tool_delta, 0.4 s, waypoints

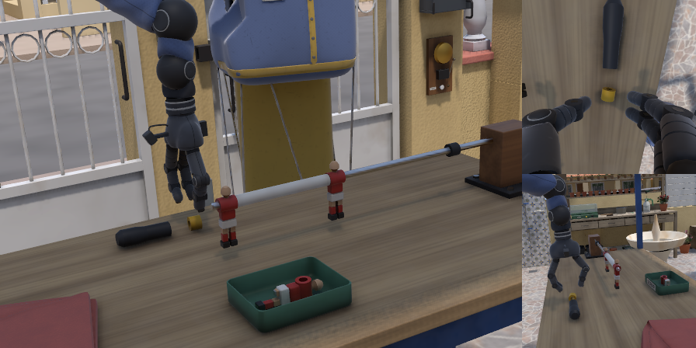R -178 506 1415, 2 100 -2, -46 3 89, 59, tips 0 -41 176, 15 40 178, -15 40 178. Camera 1378, -2 31 95, 100 7 0

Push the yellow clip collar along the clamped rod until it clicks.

R500500509500500502494t500505500i500495500m500495500
